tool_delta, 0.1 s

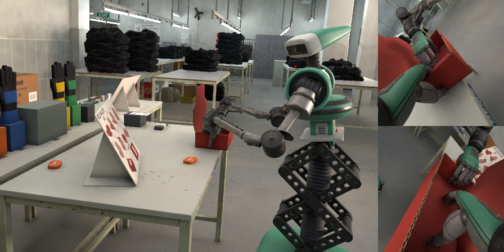R 177 510 2022, -12 99 1, -34 -3 -94, 96, tips 15 -12 122, 21 106 124, 4 107 126, -13 107 122, -28 104 102. L 130 499 1864, -13 97 21, -22 18 -96, 4, tips 16 -46 123, 21 -65 124, 4 -66 124, -12 -67 121, -27 -73 109. Base. Camera 1305, 1 21 98, 100 -5 0

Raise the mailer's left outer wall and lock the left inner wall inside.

R503498512503502500493t501504501i500501501m501492502r500500500l500500500 L499499497501500500501t500501500i500498500m500498500r500499500l501499500 B500500500
